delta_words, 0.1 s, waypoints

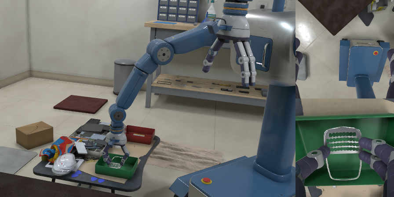R -99 714 1299, 0 100 1, -98 0 20, 43, tips 0 -31 146, 12 29 147, -12 29 147. L 215 171 808, 0 100 0, -54 0 84, 126, tips 0 75 145, 12 -74 147, -12 -74 147. Camera 1025, 2 30 95, 100 -7 0

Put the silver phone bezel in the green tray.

R down 27 tipaway 0 close 15t500515496i500489497m500489497 L right 1 tipaway 0
